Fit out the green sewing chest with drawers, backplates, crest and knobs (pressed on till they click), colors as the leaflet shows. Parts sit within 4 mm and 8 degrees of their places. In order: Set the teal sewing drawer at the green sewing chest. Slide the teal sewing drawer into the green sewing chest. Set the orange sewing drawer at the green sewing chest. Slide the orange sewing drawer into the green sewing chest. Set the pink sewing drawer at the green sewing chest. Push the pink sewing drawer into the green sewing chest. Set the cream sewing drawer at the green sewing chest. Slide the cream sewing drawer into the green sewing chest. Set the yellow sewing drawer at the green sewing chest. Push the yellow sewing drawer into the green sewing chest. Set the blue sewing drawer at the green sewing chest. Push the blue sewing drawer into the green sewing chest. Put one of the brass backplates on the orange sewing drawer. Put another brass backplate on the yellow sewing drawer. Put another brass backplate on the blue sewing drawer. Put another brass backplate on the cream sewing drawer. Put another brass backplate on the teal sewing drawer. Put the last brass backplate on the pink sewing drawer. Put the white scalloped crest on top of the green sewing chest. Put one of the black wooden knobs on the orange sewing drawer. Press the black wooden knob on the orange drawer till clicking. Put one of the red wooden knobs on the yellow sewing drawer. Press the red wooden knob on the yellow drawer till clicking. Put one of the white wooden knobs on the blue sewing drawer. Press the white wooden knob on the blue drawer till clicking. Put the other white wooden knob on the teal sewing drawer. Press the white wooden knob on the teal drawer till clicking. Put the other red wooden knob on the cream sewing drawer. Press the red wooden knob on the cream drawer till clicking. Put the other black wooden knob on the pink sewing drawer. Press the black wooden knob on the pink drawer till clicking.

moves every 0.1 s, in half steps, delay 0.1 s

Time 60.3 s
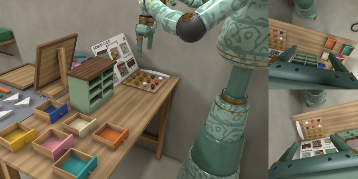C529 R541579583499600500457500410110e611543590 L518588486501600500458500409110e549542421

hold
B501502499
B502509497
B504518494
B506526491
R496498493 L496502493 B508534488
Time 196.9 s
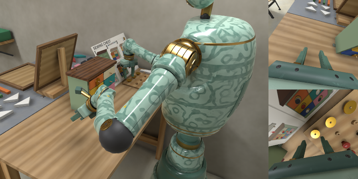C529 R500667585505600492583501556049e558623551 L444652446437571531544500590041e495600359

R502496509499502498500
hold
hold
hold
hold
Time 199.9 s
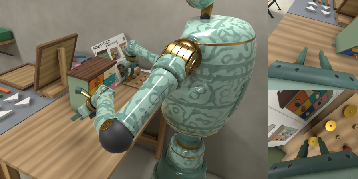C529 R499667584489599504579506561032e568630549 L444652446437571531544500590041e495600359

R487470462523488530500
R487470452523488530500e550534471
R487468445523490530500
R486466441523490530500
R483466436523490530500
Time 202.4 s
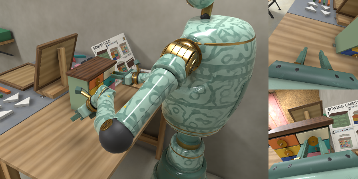C529 R478636528411511544544500590032e590642538 L444652445437571531544500590041e495600359

R502498500
hold
hold
hold
hold
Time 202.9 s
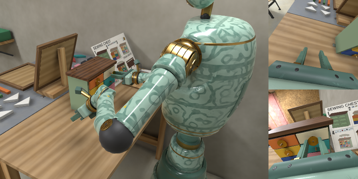C529 R478636528411511544544500590032e590642538 L444652445437571531544500590041e495600359

R495498503501500502500
R490498506
R491498504
R493496502
R495498503
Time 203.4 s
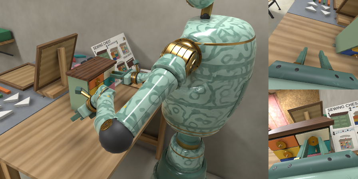C529 R476635529411509544544500590032e588641538 L444652445437571531544500590041e495600359

R495500505
R493500504
R493500504
hold
hold
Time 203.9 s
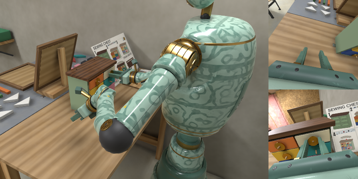C529 R474635530411509544544500590032e587641539 L444652445437571531544500590041e495600359

R500500500
hold
hold
R498500501
R493500504
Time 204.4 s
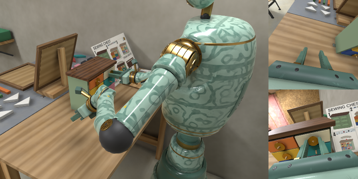C529 R474635530411509544544500590032e587641539 L444652445437571531544500590041e495600359

R491500504
R493500504
R495500503
R500500502500500500518
hold
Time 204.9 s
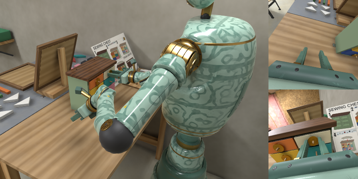C529 R473635530411509544544500590047e586641539 L444652445437571531544500590041e495600359

hold
hold
hold
hold
hold
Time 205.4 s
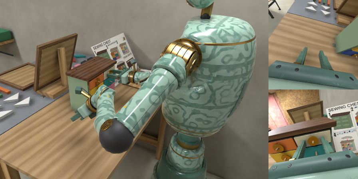C529 R473635530411509544544500590050e586641539 L444652445437571531544500590041e495600359

hold
hold
hold
hold
hold
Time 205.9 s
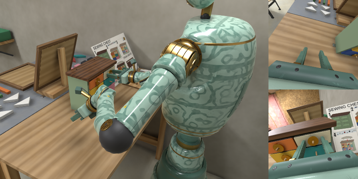C529 R473635530411509544544500590050e586641539 L444652445437571531544500590041e495600359

hold
hold
hold
R520500493498500500500
R539502485495502495500
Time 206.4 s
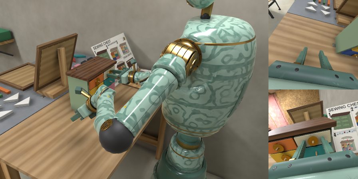C529 R474635530411510544544500590050e587641539 L444652445437571531544500590041e495600359

R540506487489506485500
R531510499481508477500
R526516511476508473500
R524518520476510471500
R526520529476510471500
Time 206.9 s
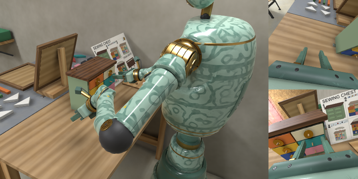C529 R483639531418534546550505586050e591643532 L444652445437571531544500590041e495600359

R526522537476510471500
R524524545476510471500
R522526553476510471500
R523528557476510471500
R523528563474512471500
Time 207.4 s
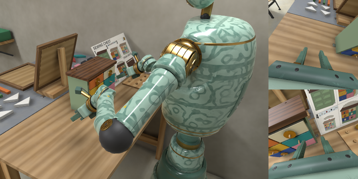C529 R489646543434563541559510580050e590644528 L444652445437571531544500590041e495600359

R523528567474510471500
R524530572476510471500
R523530574476510471500
R524528576476510471500
R524528578476510471500
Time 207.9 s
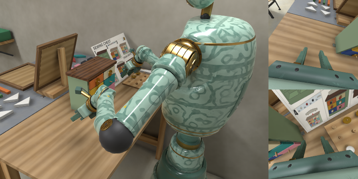C529 R495654562457586528569511572050e580641529 L444652445437571531544500590041e495600359

R525528580476510471500
R525528580476510471500
R525526580476510471500
R526524579476510471500
R526522577478510472500
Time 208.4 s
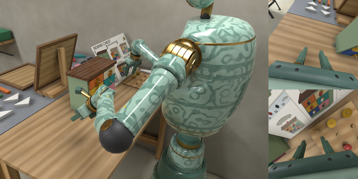C529 R502662583483598510577508563050e567633539 L444652445437571531544500590041e495600359

R528522579478510472500
R529518575480510472500
R525512558483508477500
R517508539489506485500
R509502521496504493500
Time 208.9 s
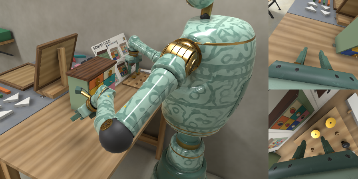C529 R508666600504600492582501557050e559620555 L444652446437571531544500590041e495600359

hold
R502498500500500500500
hold
R500500500
hold
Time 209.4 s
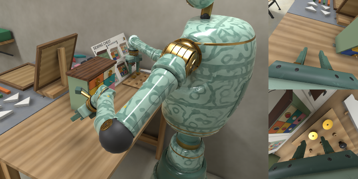C529 R508666601505599491583500556050e558619557 L444652445437571531544500590041e495600359

hold
hold
hold
hold
hold
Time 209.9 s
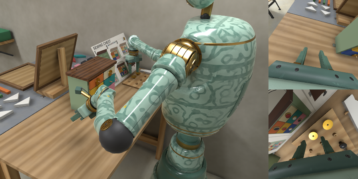C529 R508666601505599491583500556050e558619557 L444652445437571531544500590041e495600359

hold
hold
hold
hold
hold
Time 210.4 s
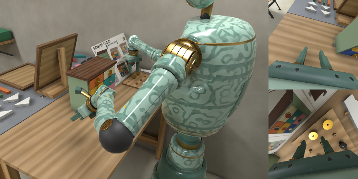C529 R508666601505599491583500556050e558619557 L444652445437571531544500590041e495600359

hold
hold
hold
hold
hold
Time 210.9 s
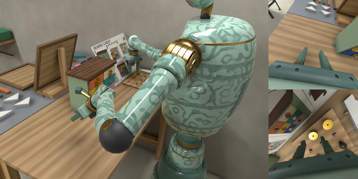C529 R508666601505599491583500556050e558619557 L444652445437571531544500590041e495600359

hold
hold
R501518502
R501536502500502500500
R501542502
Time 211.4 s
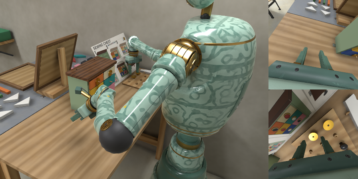C529 R508670601506599491583500556050e559619558 L444652445437571531544500590041e495600359

R502534500
R502518500
hold
R500498500
R500500500500500500460
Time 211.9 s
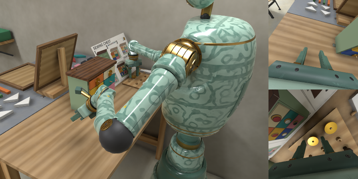C529 R508675601505599491583500555050e560619558 L444652445437571531544500590041e495600359

R500500500500500500460
R500498500500500500460
R500498500502500500490
R500498498500500500490
R502500499500500500490
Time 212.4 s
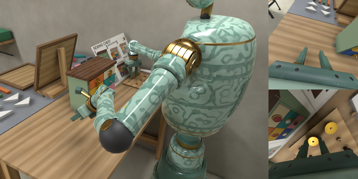C529 R508675601505599491583500555033e560619558 L444652445437571531544500590041e495600359

hold
hold
hold
hold
hold
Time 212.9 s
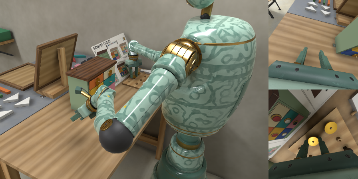C529 R508675601505600492583500555033e560619558 L444652445437571531544500590041e495600359

hold
R500488500
R500478500
R497476497506498508500
R494478492513494515500
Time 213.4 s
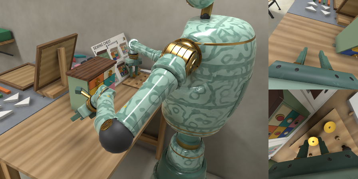C529 R508671601503600494583501556032e561620557 L444652446437571531544500590041e495600359

R491480485516492520500e528544462
R489480479519490525500
R487482468522490526500
R484482457522490526500
R482482446522490528500
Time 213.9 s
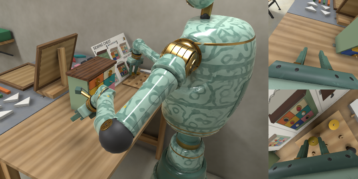C529 R505666595482598511577507563032e571633546 L444652445437571531544500590041e495600359

R480480437522490528500
R478480431522490528500
R477482426522490528500
R476482420522490528500e552526455
R475482416522490528500e550522455
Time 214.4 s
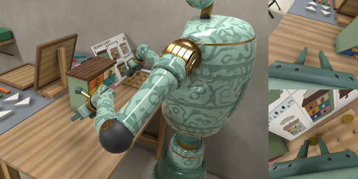C529 R499661576456585528569511572032e585641535 L444652446437571531544500590041e495600359

R472480413522490528500
R472482413522490528500
R472482413522490528500
R472482413522490528500
R472482415524490529500
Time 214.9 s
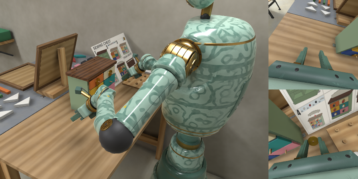C529 R492656553435565539559511580032e596645527 L444652445437571531544500590041e495600359

R473484419524490529500e521504472
R473484427524492527500e514502475
R471484433524492527500e506502483
R471486441524490529500e504500491
R473486450522490528500
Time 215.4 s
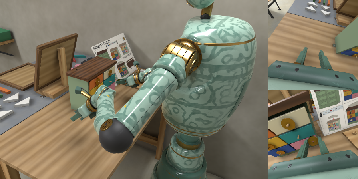C529 R484652534419537545551507586032e599645521 L444652445437571531544500590041e495600359

R474486463522490526500
R475488475522490526500
R481490487519492521500
R487494493515494516500
R492496498
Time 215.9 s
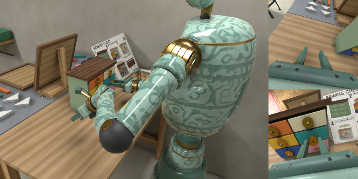C529 R478649528410512543543500590032e597645523 L444652445437571531544500590041e495600359

hold
R500498500
hold
hold
hold
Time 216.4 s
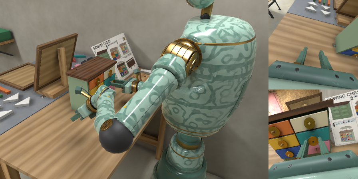C529 R478649528410510543543500590032e597645523 L444652445437571531544500590041e495600359

hold
R499498504500498500500
R495498505
R494498507500498498500
R495500505
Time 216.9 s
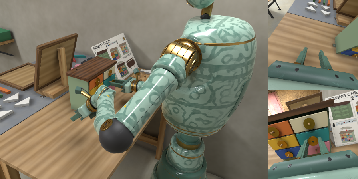C529 R477649529410511542542500591032e596645524 L444652445437571531544500590041e495600359

R495498503
R493498502
R493498502
R493500502
R495500503
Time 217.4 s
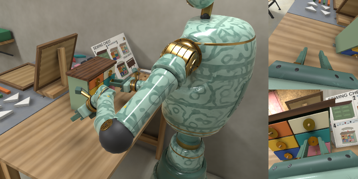C529 R475649529410511541542499591032e595645525 L444652445437571531544500590041e495600359

hold
hold
hold
R497500503
R493500504
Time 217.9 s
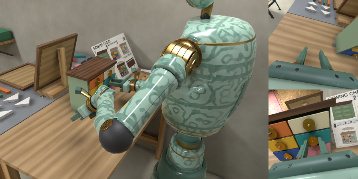C529 R474649530410511541542499591032e594645525 L444652445437571531544500590041e495600359

R491500504
R493500504
hold
R500498502500500500517
hold
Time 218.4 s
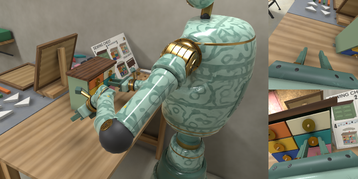C529 R473649530410511541542499591046e593644525 L444652445437571531544500590041e495600359

hold
R500500502
hold
hold
hold
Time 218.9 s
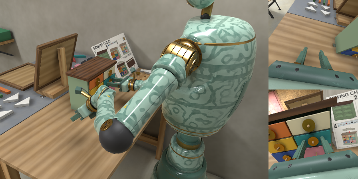C529 R473649530410511542542499591049e593644525 L444652445437571531544500590041e495600359

hold
hold
hold
hold
hold
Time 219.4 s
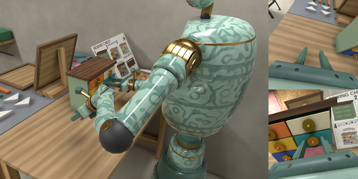C529 R473649530410511542542499591049e593644525 L444652445437571531544500590041e495600359

hold
hold
hold
hold
R520500493497500497500
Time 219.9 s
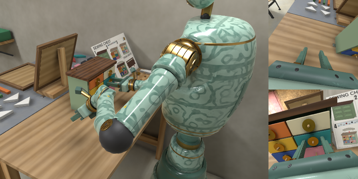C529 R473649530410511542542499591049e593644525 L444652445437571531544500590041e495600359

R541502485495502495500
R543506492489506487500
R535510507483508477500
R529514524478508472500
R528518536476508471500
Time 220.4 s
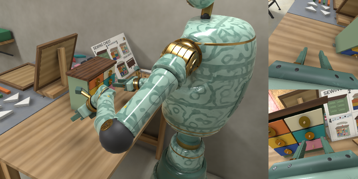C529 R482651531415529543546504589049e600645522 L444652445437571531544500590041e495600359

R529520550476510471500
R528520561476510471500
R528520569476510471500
R527520575474508471500
R529520583474508471500
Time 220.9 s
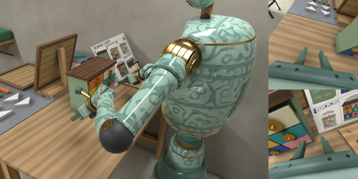C529 R490657547430559539555510583049e598645525 L444652445437571531544500590041e495600359

R528520587476510471500
R529520592476510471500e463494526
R528520594474510471500e456490528
R530518594474510471500e452486536
R530516594476510471500e448480543
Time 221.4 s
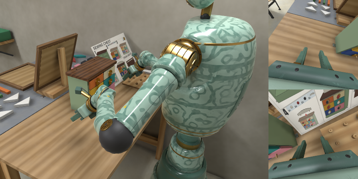C529 R498662572451582528565513575049e589642534 L444652445437571531544500590041e495600359

R533514593476510471500e447476547
R533512591477510470500e444470550
R534510589479510470500e443464554
R532508586479510470500
R533506584479512470500
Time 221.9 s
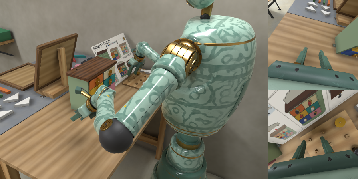C529 R506666596477597511574510566049e575634548 L444652445437571531544500590041e495600359

R534504580479512470500
R536502573481512470500
R535498566482512473500
R529498550485510478500
R524496537490506483500
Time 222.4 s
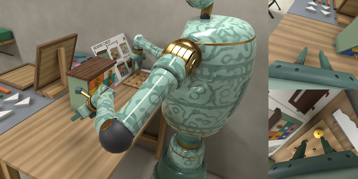C529 R515666614502600494582502557049e564616565 L444652446437571531544500590041e495600359

R514498518496504491500
R504498507
hold
hold
hold
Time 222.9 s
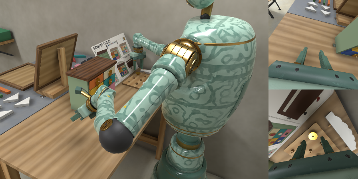C529 R516666616506599492583500556049e562612568 L444652445437571531544500590041e495600359

hold
hold
hold
hold
hold
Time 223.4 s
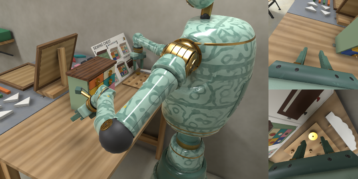C529 R516666616505600492583500556049e562612567 L444652445437571531544500590041e495600359

hold
hold
hold
hold
hold
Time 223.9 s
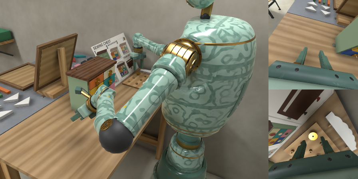C529 R516666616505600492583500556049e562612567 L444652445437571531544500590041e495600359

hold
hold
hold
hold
hold
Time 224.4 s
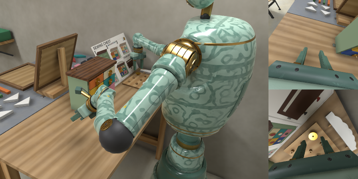C529 R516666616505600492583500556049e562612567 L444652445437571531544500590041e495600359

hold
hold
R502518499
R502536499498500500500
R502542499
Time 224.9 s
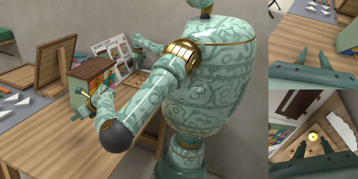C529 R516670616506599491583500556049e562612568 L444652445437571531544500590041e495600359

R500532500
R500518500
hold
hold
R500500500500500500460
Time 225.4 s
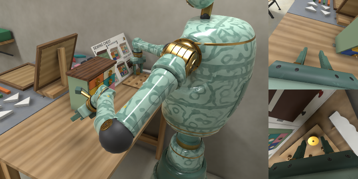C529 R516675616506599491583500556049e562611568 L444652445437571531544500590041e495600359

R500500500500500500460
R500500500500500500462
hold
hold
hold
